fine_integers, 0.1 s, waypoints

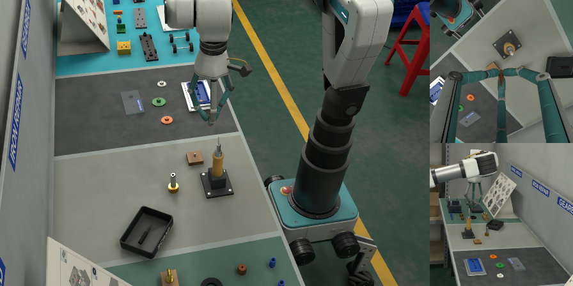R 436 138 213, 0 0 -100, 91 41 0, 6, tips 0 -10 199, 8 4 200, -8 5 199. Camera 624 996 973, -17 -70 -69, -98 20 3
43612,13831,21313,16987,26412,-59,644,0,-1002,19930,779,428,19973,-832,543,19917

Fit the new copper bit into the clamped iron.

42226,17091,22202,17008,26421,-1,0,0,-592,19778,117,83,19705,-253,211,19711
